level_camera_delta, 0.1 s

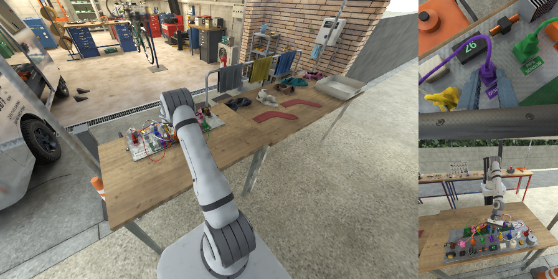R -241 650 833, -3 79 62, 100 0 6, 21. Base. Camera 708, 0 70 72, 100 0 0

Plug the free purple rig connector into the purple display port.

R500500500500500500503 B500500500
